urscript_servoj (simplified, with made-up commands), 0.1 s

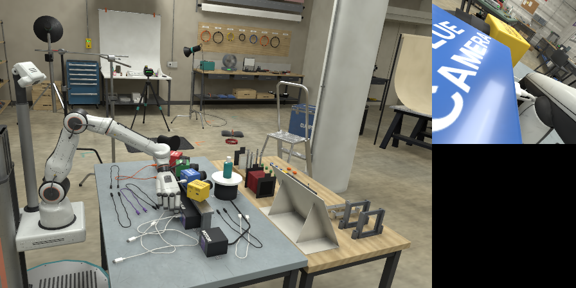R joints 11 13 105 -67 73 86, 581 -248 30, 6 -8 -100, -5 -100 7, 8, tips 25 46 153, 25 90 155, 9 62 103, -14 58 91, -31 56 83. Torso joints 309. Base. Camera 191 -1573 836, 38 87 -31, 92 -38 8
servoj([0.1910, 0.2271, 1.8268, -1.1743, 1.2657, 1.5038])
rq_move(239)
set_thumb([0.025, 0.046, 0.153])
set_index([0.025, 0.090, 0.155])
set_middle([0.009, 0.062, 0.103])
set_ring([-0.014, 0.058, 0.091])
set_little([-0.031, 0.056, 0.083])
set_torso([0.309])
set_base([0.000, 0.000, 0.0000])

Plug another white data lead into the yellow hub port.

servoj([0.1901, 0.1982, 1.8236, -1.1753, 1.3003, 1.4641])
rq_move(255)
set_thumb([0.026, 0.060, 0.148])
set_index([0.027, 0.078, 0.150])
set_middle([0.009, 0.062, 0.098])
set_ring([-0.014, 0.058, 0.087])
set_little([-0.030, 0.057, 0.079])
set_base([0.000, 0.000, 0.0001])
